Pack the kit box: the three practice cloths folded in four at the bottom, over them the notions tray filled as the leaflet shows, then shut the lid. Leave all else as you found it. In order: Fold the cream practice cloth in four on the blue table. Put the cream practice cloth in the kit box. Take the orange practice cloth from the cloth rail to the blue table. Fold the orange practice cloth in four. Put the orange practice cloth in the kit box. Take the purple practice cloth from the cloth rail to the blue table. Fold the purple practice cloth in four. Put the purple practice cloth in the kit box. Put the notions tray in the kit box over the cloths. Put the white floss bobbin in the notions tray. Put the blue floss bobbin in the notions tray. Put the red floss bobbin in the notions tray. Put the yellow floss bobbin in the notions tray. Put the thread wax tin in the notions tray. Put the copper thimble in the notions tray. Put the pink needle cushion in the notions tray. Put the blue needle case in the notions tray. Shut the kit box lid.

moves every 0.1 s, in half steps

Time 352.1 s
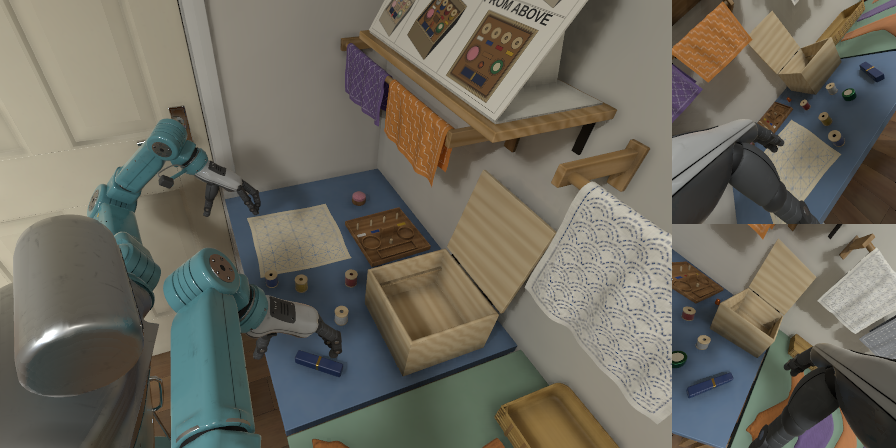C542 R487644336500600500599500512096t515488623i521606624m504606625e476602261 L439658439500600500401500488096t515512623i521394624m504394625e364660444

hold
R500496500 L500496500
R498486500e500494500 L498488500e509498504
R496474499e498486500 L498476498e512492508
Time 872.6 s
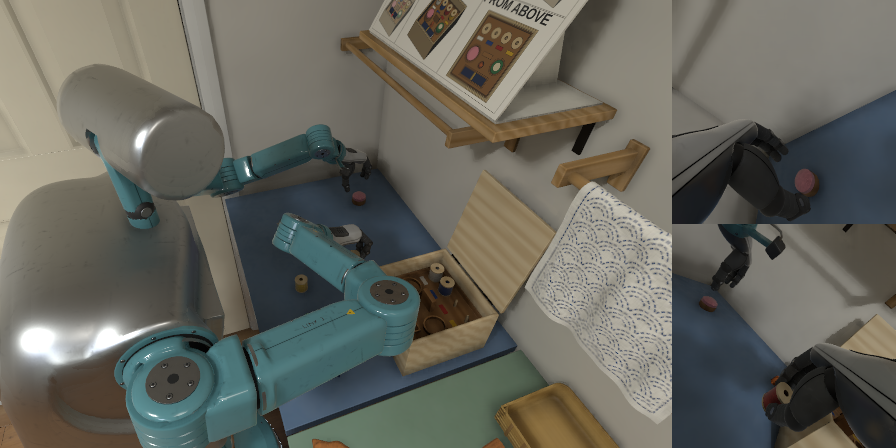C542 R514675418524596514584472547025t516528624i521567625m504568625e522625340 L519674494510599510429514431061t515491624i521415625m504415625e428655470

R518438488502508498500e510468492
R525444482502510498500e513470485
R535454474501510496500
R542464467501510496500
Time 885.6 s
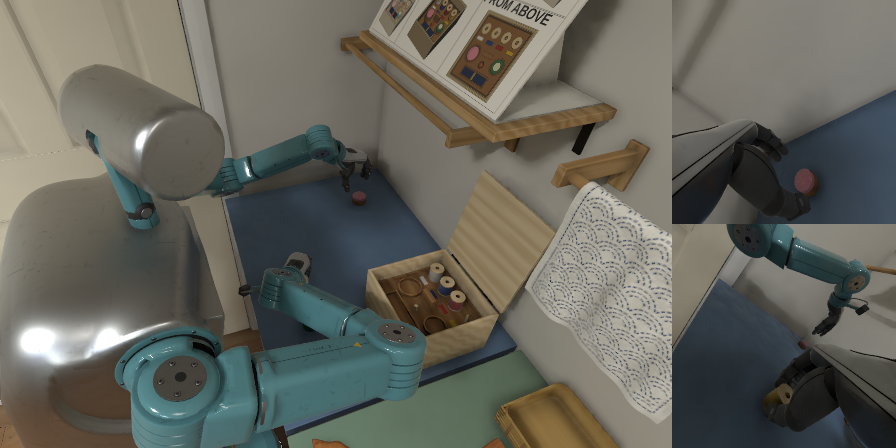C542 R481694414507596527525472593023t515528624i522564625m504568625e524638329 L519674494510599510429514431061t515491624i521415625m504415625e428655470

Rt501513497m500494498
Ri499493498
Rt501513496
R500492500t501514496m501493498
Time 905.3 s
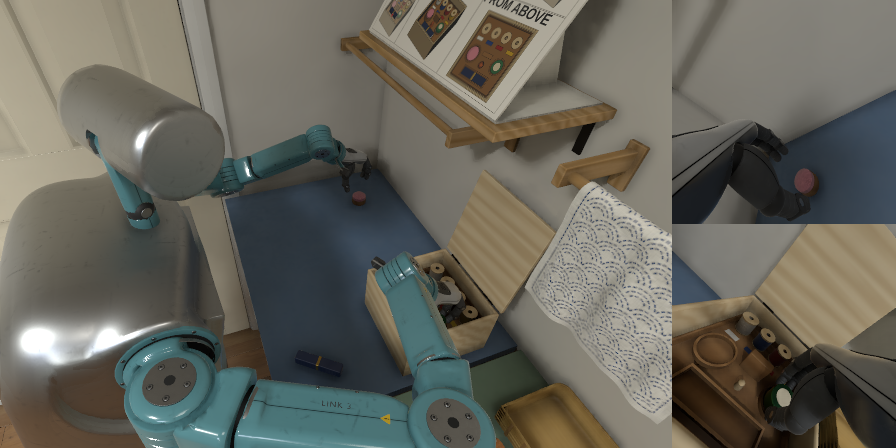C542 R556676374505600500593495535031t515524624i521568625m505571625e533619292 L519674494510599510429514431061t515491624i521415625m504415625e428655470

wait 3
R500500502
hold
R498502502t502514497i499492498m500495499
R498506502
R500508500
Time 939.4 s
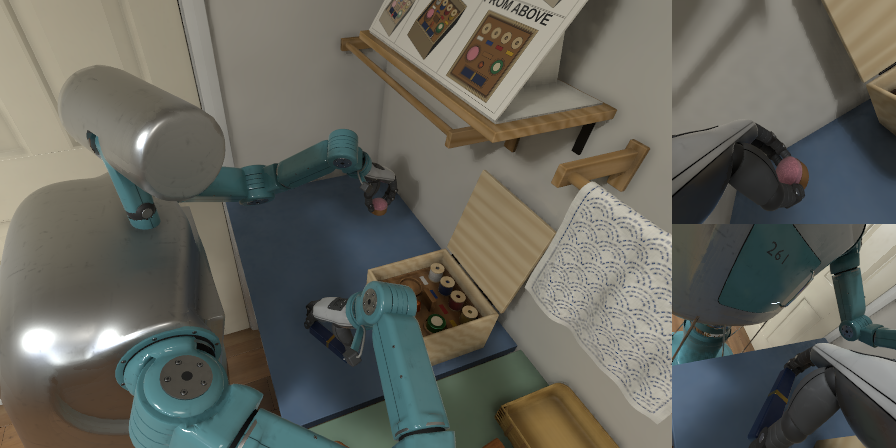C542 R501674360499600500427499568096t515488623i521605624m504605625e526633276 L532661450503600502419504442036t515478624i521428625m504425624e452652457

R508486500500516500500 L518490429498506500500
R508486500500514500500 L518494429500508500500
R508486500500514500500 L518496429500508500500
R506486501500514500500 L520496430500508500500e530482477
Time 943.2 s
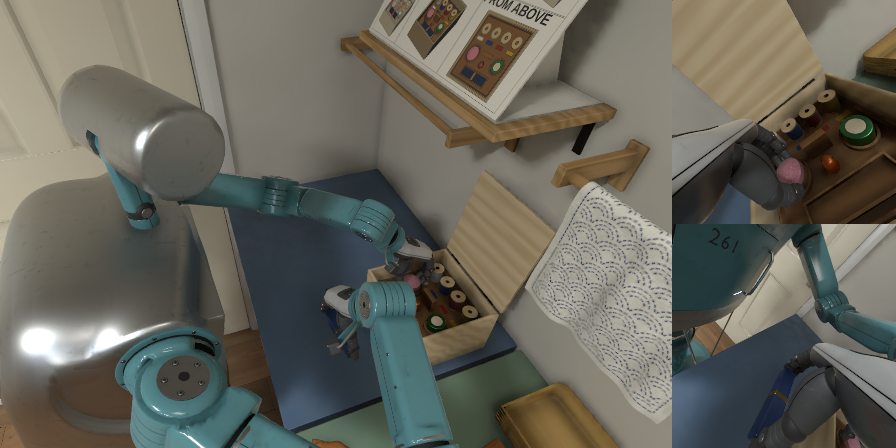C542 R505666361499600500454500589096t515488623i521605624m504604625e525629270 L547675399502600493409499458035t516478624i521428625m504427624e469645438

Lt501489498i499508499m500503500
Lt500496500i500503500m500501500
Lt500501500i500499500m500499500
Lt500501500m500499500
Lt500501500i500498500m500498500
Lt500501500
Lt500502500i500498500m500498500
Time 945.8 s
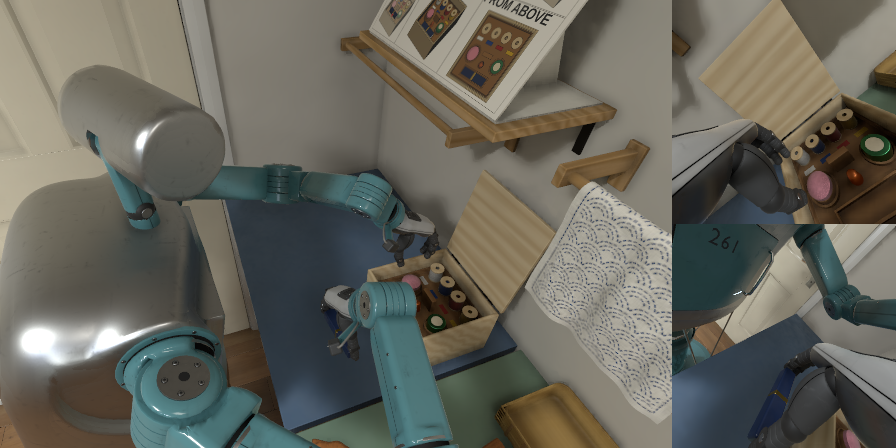C542 R505666361499600500454500589096t515488623i521605624m504604625e525629270 L546656402508600503409508459048t515485625i522422625m504422625e471637440

L496452550510500481500t500499499m500499500
Ri499486504m501497501 L498458556508500482500i500501500m500501500e477486548
L498458558508500482500t500499500i499500500m500500501e476484548
L500458557510500479500t500495500i499503500m500502500
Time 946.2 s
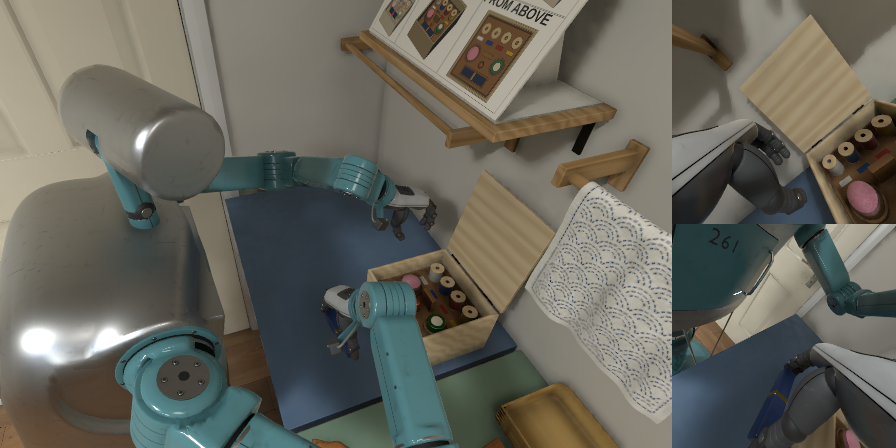C542 R505666361499600500454500589096t515488623i521605624m505604625e525629270 L546646414521597510411523460046t515484624i521422625m504422625e467633449

L500458557511502477500t500500501i499500500m501500500
L501458555511502477500t500501500i501500500m500501500
L505460552510502478500i501500500
L507468541508502482500
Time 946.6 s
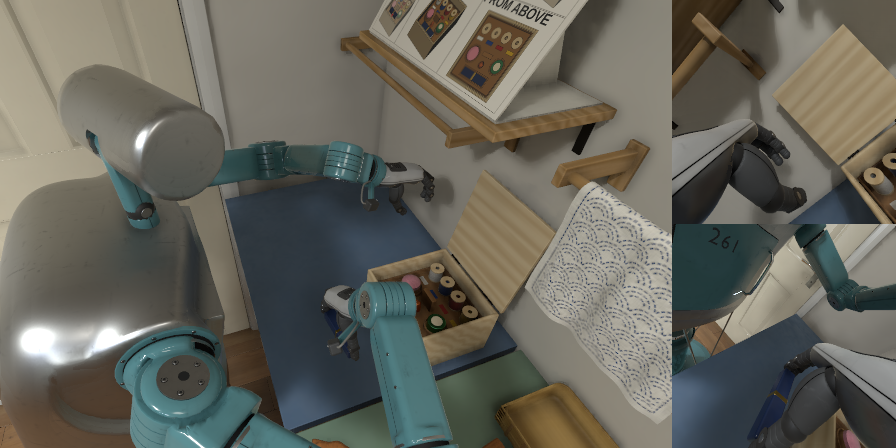C542 R505666361499600500454500589096t515488623i520605624m505604625e525629270 L547637426537592516416540463045t515483624i521423625m504423625e462632458

L504480530505502487500
L501490514503500493500
L501496506
hold
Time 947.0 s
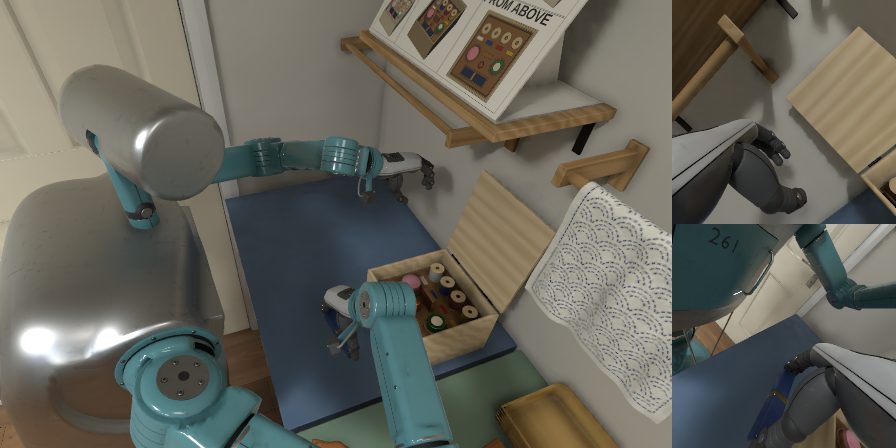C542 R505666361499600500454500589096t515488623i520605625m505604625e525629270 L548634430542589519419546465045t515484624i522423625m504423625e459632460

hold
hold
R509492506
R519484512500502500500
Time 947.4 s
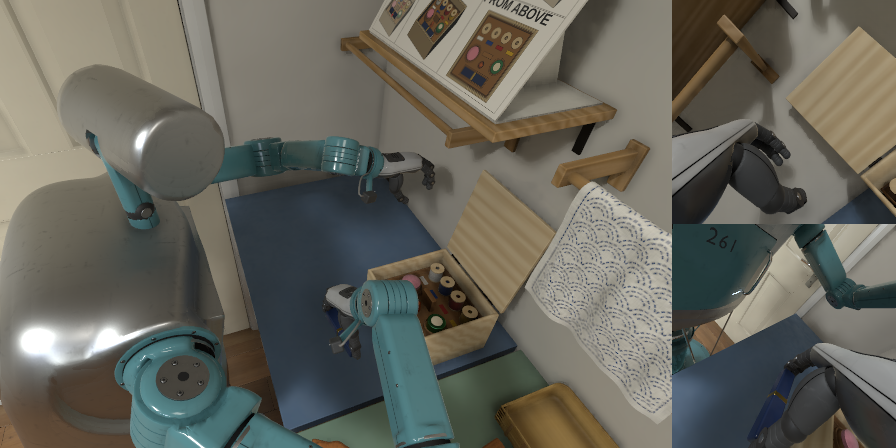C542 R507665361499600500454500589096t515488623i520605625m505604625e525629271 L548634430542589519419546465045t515484624i522423625m504423625e459632460

R528478518500504500500
R538474523500506498500
R542476526500506498500
R545482527500506500500
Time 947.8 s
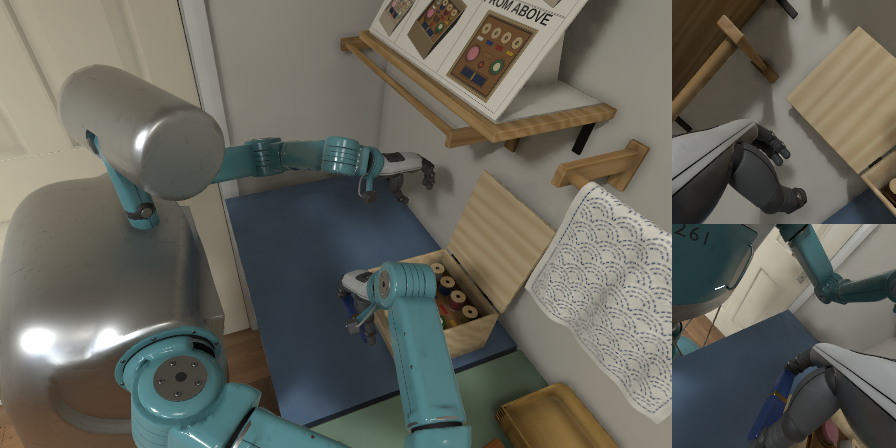C542 R514661366500600500458500591096t515488623i520605625m505604625e527627275 L548634430542589519419546465045t515484624i522423625m504423625e459632460

R547488529500506500500
R547494531500506502500
R546496531500506502500
R546496531500508502500
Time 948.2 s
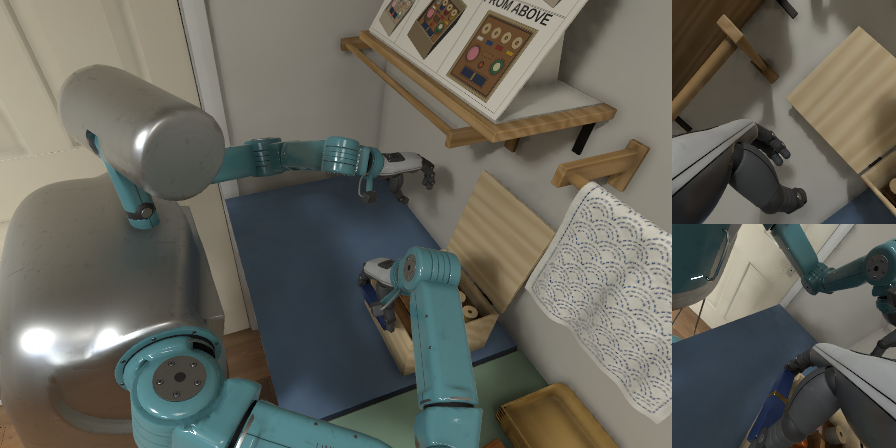C542 R524659372498600500462500592096t515488623i520604625m505604625e530627282 L548634430542589519419546465045t515484624i522423625m504423625e459632460

R548496533500508500500
R548498533500506500500i501486504m499498500
R547504529500504502500e507494533
R544512525500504502500t500511503m499493501
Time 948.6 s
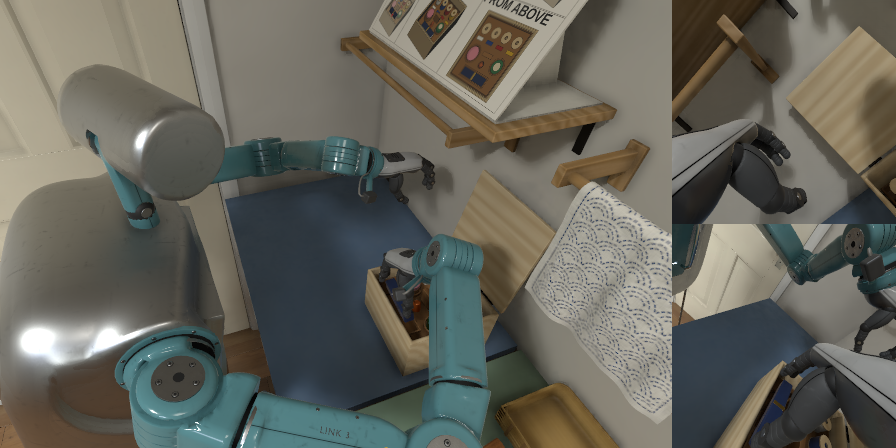C542 R534660379496600500466499594085t515496625i521591628m504602626e531626289 L548634430542589519419546465045t515484624i522423625m504423625e459632460

R537526521t500514503i500493499m500493500
R526538517t500499500i500512497m500499500
R514530509t500498499i500509497m500497500
Ri500506498m500496500
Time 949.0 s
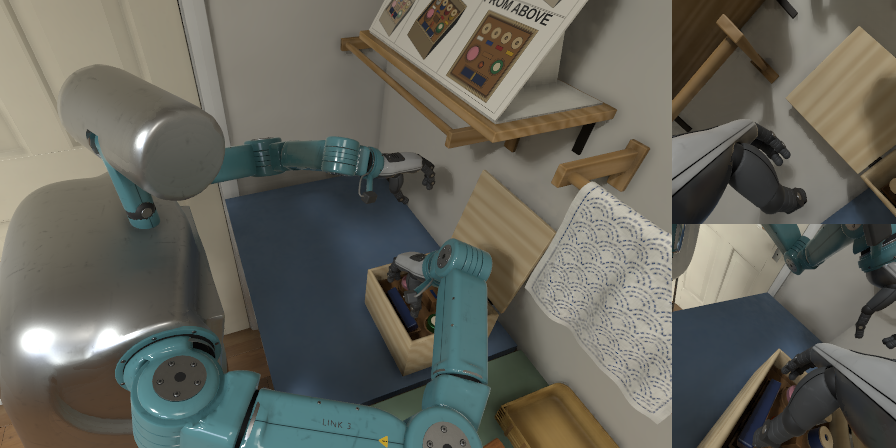C542 R539665382496600500466499594082t515499625i521597626m504597626e531629293 L548634430542589519418546465045t515484624i522423625m504423625e459632460

Rt500500499m500496500
R500500500t500502499i500497499m500496499
Rt500503500i500496500m500496500
Rt500504500i500496500m500495500
Rt500505500i500495500m500495500
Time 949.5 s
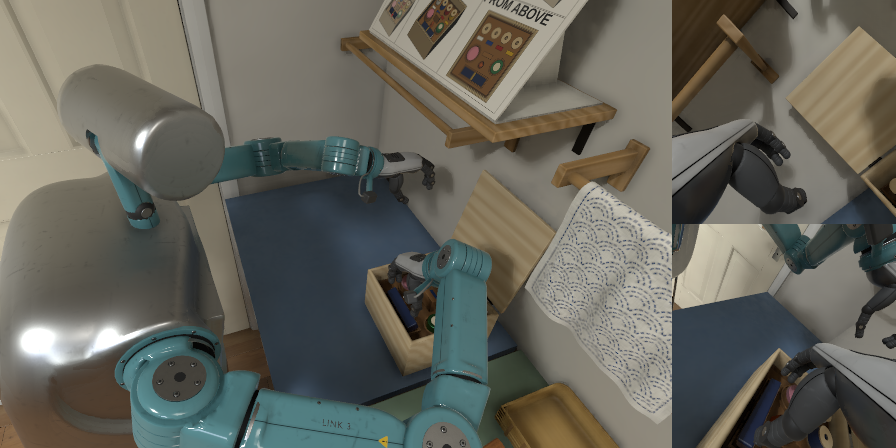C542 R539665382496600500466499594074t515502625i521592625m504590626e531629293 L548634430542589519419546465045t515484624i522423625m504423625e459632460

Rm500495500
Rt500504500i500495500m500495500
Rt500504500i500495500m500495500
Rt500504500i500495500m500495500
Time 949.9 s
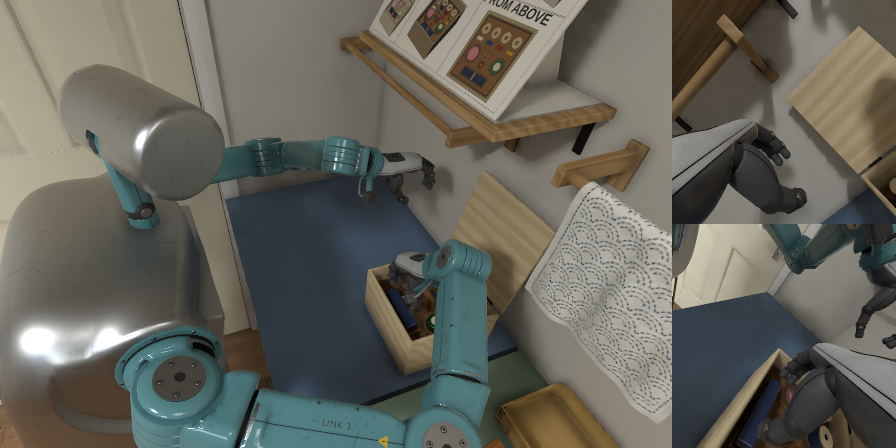C542 R539665382496600500466499594063t515507625i521586625m504584625e531629293 L548634430542589519419546465045t515484624i522423625m504423625e459632460

Rt500504500i500495500m500495500
Rt500504500i500495500m500495500
Rt500504500i500495500m500495500
Rt500504500i500495500m500495500
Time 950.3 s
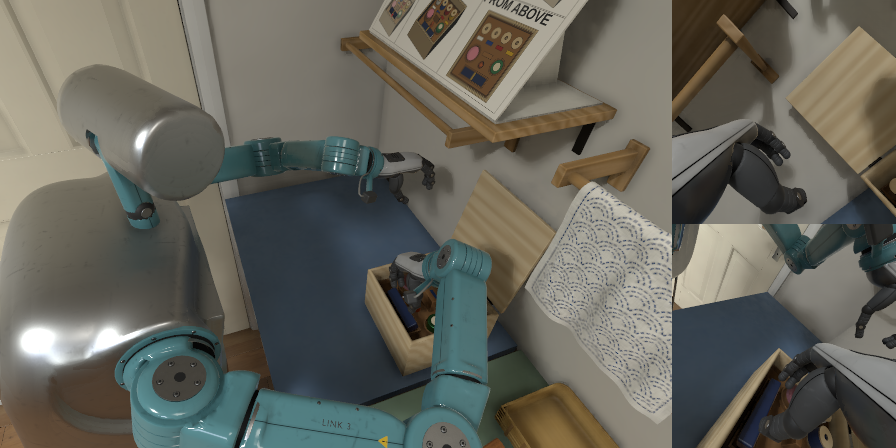C542 R539665382496600500466499594052t515512625i521580625m504577626e531629293 L548634430542589519419546465045t515484624i522423625m504423625e459632460

Rt500504500i500495500m500495500
Rt500504500i500495500m500495500
Rt500504500i500495500m500495500
Rt500504500i500495500m500495500
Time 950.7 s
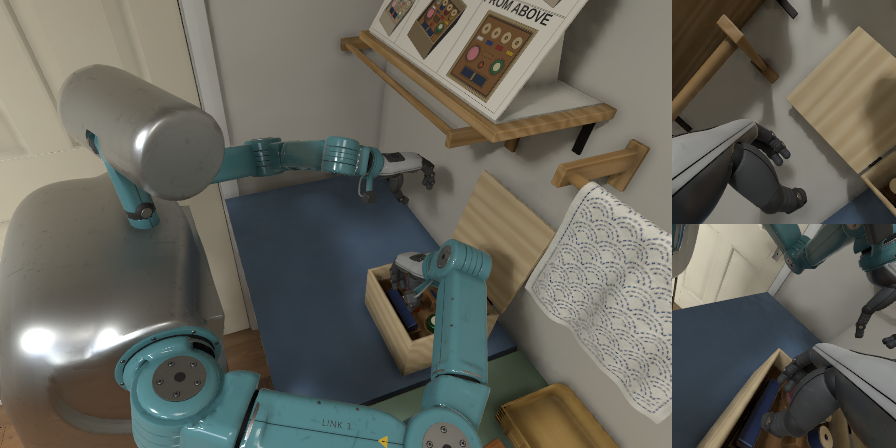C542 R539665382496600500466499594041t515517625i521573625m504571626e531629293 L548634430542589519419546465045t515484624i522423625m504423625e459632460

Rt500505500i500495500m500495500
Rt500505500i500495500m500495500
Rt500505500i500495500m500494500
Rt500505500i500495500m500494500
